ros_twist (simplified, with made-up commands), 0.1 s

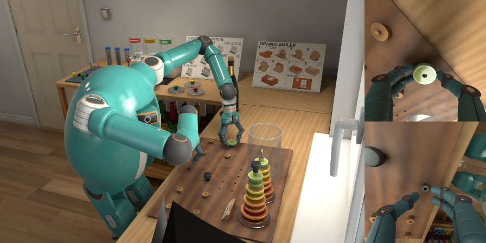R 265 60 58, -9 15 -98, -97 -24 6, 22, tips 0 -20 145, 12 19 146, -12 19 146. L 392 298 36, 11 -13 -99, 73 68 -1, 42, tips 0 30 145, 12 -29 147, -12 -29 147. Base. Camera 743 -1146 880, -34 83 -44, 93 35 -6

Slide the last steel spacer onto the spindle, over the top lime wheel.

right_twist: {linear: {x: 0.000, y: 0.000, z: 0.000}, angular: {x: 0.00, y: 0.00, z: 0.00}}
right_gripper: {position: 0.022}
right_thumb: {thumb_x: 0.000, thumb_y: 0.000, thumb_z: 0.000}
right_index: {index_x: 0.000, index_y: 0.000, index_z: 0.000}
right_middle: {middle_x: 0.000, middle_y: 0.000, middle_z: 0.000}
left_twist: {linear: {x: 0.000, y: 0.000, z: 0.000}, angular: {x: 0.00, y: 0.00, z: 0.00}}
left_gripper: {position: 0.027}
left_thumb: {thumb_x: 0.000, thumb_y: 0.000, thumb_z: 0.000}
left_index: {index_x: 0.000, index_y: 0.000, index_z: 0.000}
left_middle: {middle_x: 0.000, middle_y: 0.000, middle_z: 0.000}
cmd_vel: {linear: {x: 0.000, y: 0.000}, angular: {z: 0.00}}
